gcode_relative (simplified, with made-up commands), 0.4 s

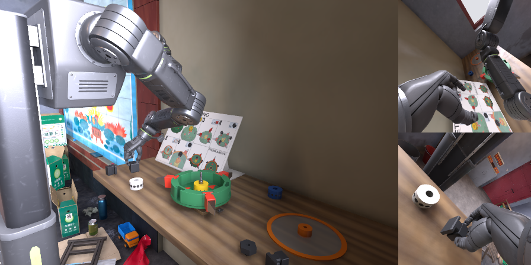R 297 153 63, 4 21 -98, -99 17 0, 12, tips 13 21 104, 13 55 105, 5 37 58, -8 33 52, -18 33 47. L 470 99 399, 0 0 -100, -17 99 0, 33, tips 12 -7 104, 12 -70 105, 5 -36 62, -8 -34 55, -18 -33 50. Base. Camera -192 -699 407, 71 67 -21, 69 -72 2

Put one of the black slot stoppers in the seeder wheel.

T1 G91 G1 X40.0 Y-82.6 Z26.4 A0.9 B-0.6 C-8.2 S0.0
T1 M100 (middle) 0.1 0.1 -1.5
T1 M100 (ring) 0.1 -0.2 -2.1
T1 M100 (little) -0.1 0.1 -2.9
